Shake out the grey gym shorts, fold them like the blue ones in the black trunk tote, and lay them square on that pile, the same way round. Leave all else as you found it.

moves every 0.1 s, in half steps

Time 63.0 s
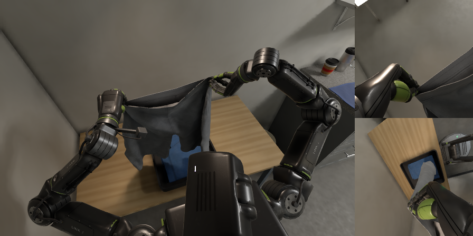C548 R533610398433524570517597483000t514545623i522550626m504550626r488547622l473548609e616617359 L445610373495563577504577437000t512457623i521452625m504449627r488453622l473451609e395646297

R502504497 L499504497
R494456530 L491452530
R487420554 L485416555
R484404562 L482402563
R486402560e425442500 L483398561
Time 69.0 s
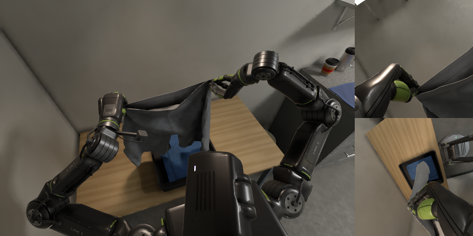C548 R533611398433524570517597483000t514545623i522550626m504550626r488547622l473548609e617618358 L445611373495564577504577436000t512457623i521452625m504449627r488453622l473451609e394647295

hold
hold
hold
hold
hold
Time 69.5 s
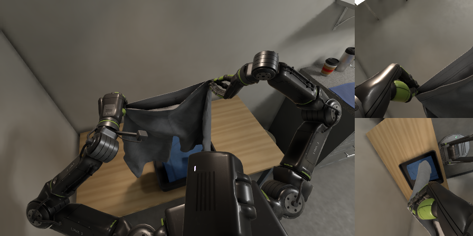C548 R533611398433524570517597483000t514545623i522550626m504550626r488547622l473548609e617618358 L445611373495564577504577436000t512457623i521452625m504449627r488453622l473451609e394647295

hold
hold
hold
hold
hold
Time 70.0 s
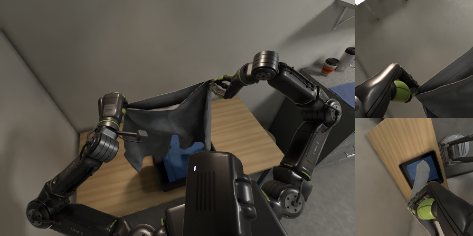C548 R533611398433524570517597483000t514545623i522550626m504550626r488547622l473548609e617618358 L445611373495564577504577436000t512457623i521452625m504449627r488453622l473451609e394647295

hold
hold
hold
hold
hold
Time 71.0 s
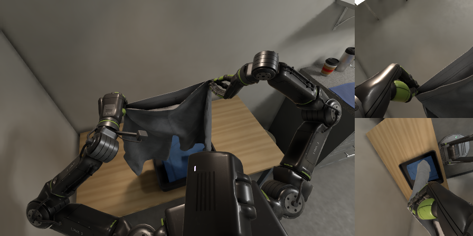C548 R533611398433524570517597483000t514545623i522550626m504550626r488547622l473548609e617618358 L445611373495564577504577436000t512457623i521452625m504449627r488453622l473451609e394647295

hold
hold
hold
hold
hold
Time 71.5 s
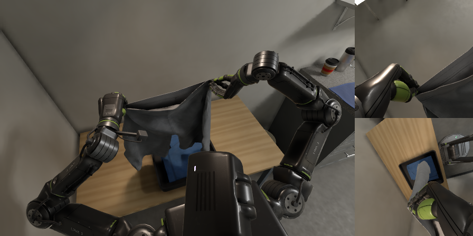C548 R533611398433524570517597483000t514545623i522550626m504550626r488547622l473548609e617618358 L445611373495564577504577436000t512457623i521452625m504449627r488453622l473451609e394647295

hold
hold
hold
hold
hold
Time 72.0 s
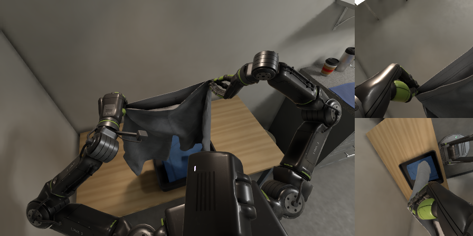C548 R533611398433524570517597483000t514545623i522550626m504550626r488547622l473548609e617618358 L445611373495564577504577436000t512457623i521452625m504449627r488453622l473451609e394647295

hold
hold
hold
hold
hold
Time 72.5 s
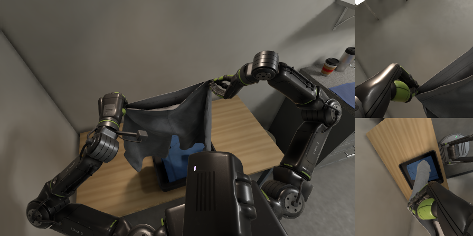C548 R533611398433524570517597483000t514545623i522550626m504550626r488547622l473548609e617618358 L445611373495564577504577436000t512457623i521452625m504449627r488453622l473451609e394647295

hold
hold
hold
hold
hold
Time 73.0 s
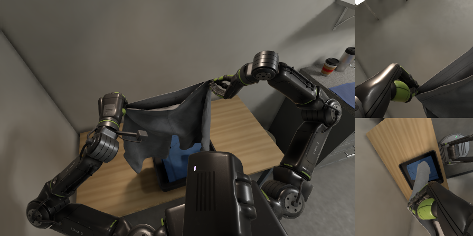C548 R533611398433524570517597483000t514545623i522550626m504550626r488547622l473548609e617618358 L445611373495564577504577436000t512457623i521452625m504449627r488453622l473451609e394647295

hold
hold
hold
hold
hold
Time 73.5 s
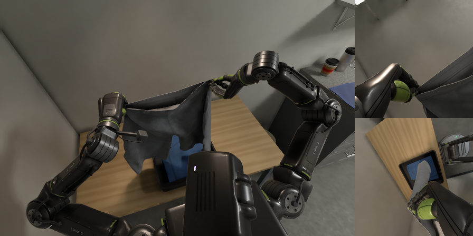C548 R533611398433524570517597483000t514545623i522550626m504550626r488547622l473548609e617618358 L445611373495564577504577436000t512457623i521452625m504449627r488453622l473451609e394647295

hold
B500497500
B501490500
B503480500
B504472500
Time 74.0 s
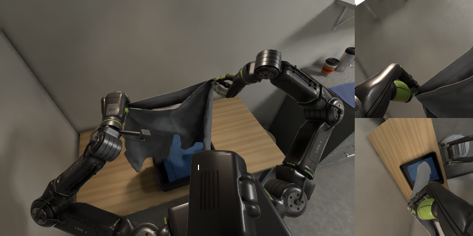C548 R535611399433525570518597483000t514545623i522550626m504550626r488547622l473548609e621618360 L447612374495564577504577436000t512457623i521452625m504449627r488453622l473451609e398647297

B505464500
B506457499
B507450499
B508446500
B508442500
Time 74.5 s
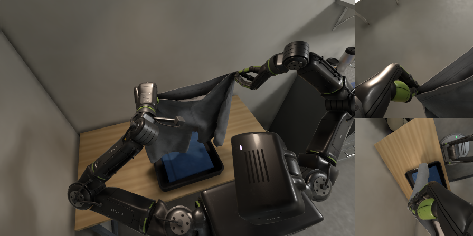C548 R559611409433524570517597483000t514545623i522550626m504550626r488547622l473548609e643618370 L472611385495564577504577436000t512457623i521452625m504449627r488453622l473451609e421647308

B508439500
B509437499
B509437499
B509438499
B508439500
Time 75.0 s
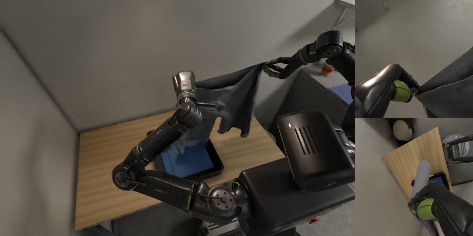C548 R594611425433524570517597482000t514545623i522550626m504550626r488547622l473548609e674618384 L507611401495564577504577436000t512457623i521452625m504449627r488453622l473451609e452647321

B508443500
B507448500
B507453500
B506459500
B505467500
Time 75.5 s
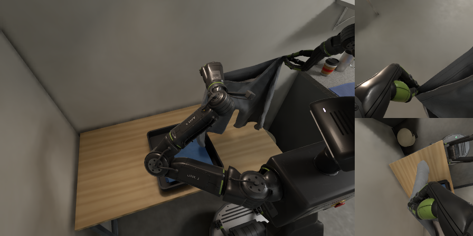C548 R619612436433524570517597482000t514545623i522550626m504550626r488547622l473548609e700618395 L531611411495564577504577436000t512457623i521452625m504449627r488453622l473451609e477647333

B503475499
B502483500
B501492500
hold
hold
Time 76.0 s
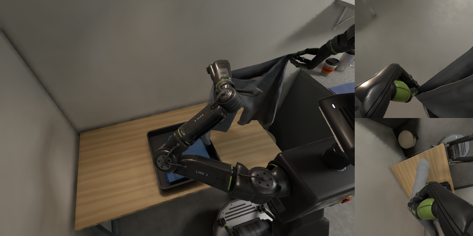C548 R624611438433524570517597482000t514545623i522550626m504550626r488547622l473548609e707617398 L537611414495564577504577436000t512457623i521452625m504449627r488453622l473451609e484647335

hold
hold
hold
hold
hold
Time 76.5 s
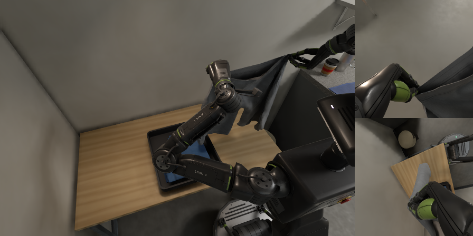C548 R624611438433524570517597482000t514545623i522550626m504550626r488547622l473548609e707618398 L536611414495564577504577436000t512457623i521452625m504449627r488453622l473451609e484647336

hold
hold
R499498497 L499498497
hold
R504498498
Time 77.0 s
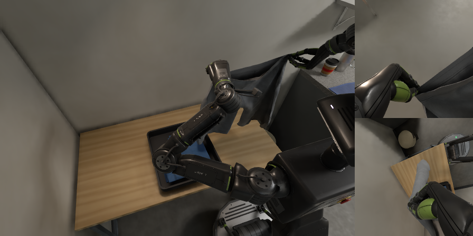C548 R623611438433524570517597482000t514545623i522550626m504550626r488547622l473548609e707618398 L536611414495564577504577436000t512457623i521452625m504449627r488453622l473451609e484647336

R503498499 L501498498
R502498501 L502498501
R500498507502502501500 L500498507
R498500513 L497498512502498501500
R496500519503502502500 L494500520
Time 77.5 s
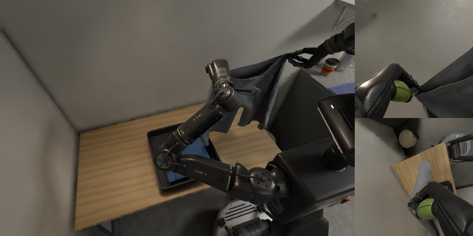C548 R623612440434524571516597483000t514545623i522550626m504550626r488547622l473548609e706618399 L535612416494564577504577437000t512457623i521452625m504449627r488453622l473451609e485647337

R495500525503504502500 L495500525503498499500
R495502533503504502500 L496500531504498501500
R494502537505504503500 L492502536504498501500
R493502539505506503500 L490502539504498501500
R492502540505506503500 L492502540504498501500
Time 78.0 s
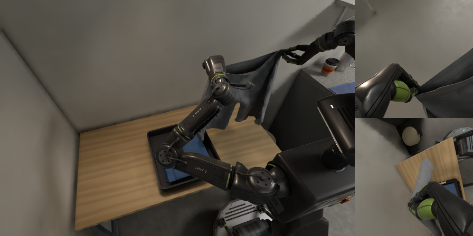C548 R620613451436520575513598486000t514545623i522550626m504550626r488547622l473548609e704619401 L533613427493561579505579439000t512457623i521452625m504449627r488453622l473451609e486650341

R492502540505506503500 L493500539504498501500
R492502540505506503500 L492500540504498501500
R493502539505506503500e488500507 L492502540504498501500
R493502539505504503500 L490502539506498502500
R492498540505504503500 L490500539506496502500
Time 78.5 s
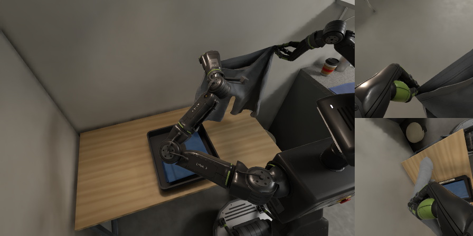C548 R618614463439515578510599489000t514545623i522550626m504550626r488547622l473548609e700620404 L530614438491558581505581442000t512457623i521452625m504449627r488453622l473451609e489653347

R492502540505506503500 L492500540504496501500
R492502540507506504500 L492502540504498501500e509502516
R492502540507506504500 L490502539504498501500e510506517
R492500540505506503500 L491500538506498499500e514506522
R492500540505506503500 L492500540506498499500
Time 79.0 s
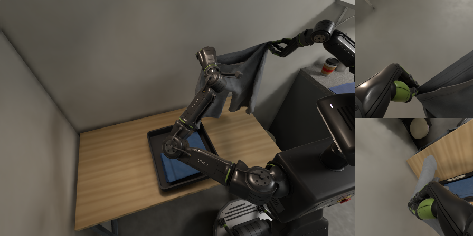C548 R615615474442510581507599492000t514545623i522551626m504551626r488547622l473548609e695621407 L528615449489556582507583444000t512457623i521452625m504449627r488453622l473451609e492654352

R492502540505506503500 L492500540506496502500
R492502540505506503500 L490500539504496501500
R492500540505504503500 L490500539504498501500
R492500540505504503500 L490500539504498501500
R490502539505506503500 L492502540504496501500
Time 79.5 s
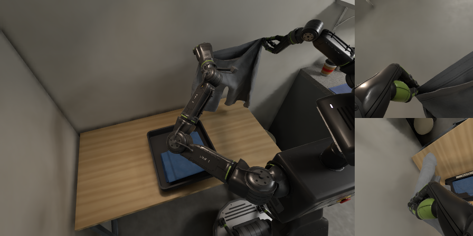C548 R612616487446506584504600496000t514545623i522551626m504551626r488547622l473548609e689623410 L525616462487553584507585448000t512457623i521452625m504449627r488453622l473451609e496656358

R490502539507506504500 L492502540504496501500
R492500540505506506500 L490502539504498501500
R492500540505506503500e470500509 L490500539507498500500
R492500540505506503500e468498507 L490500539
R491500538505506503500 L490500539504496501500
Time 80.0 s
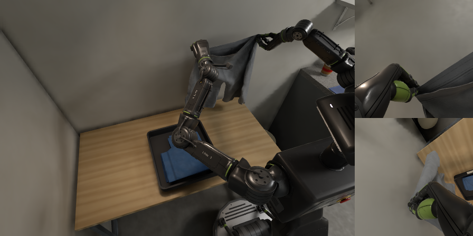C548 R609617499450500587501600500000t514545623i522551626m504551626r488547622l473548609e682623412 L522617474485550586508587451000t512457623i521452625m504449627r488453622l473451609e501657364

R494500534505504503500 L491498535504496501500
R494500530505504503500 L493498529504498501500
R497498522 L495496521
R499498516503504502500 L496496517503498499500
R499496509 L496494509e509494508
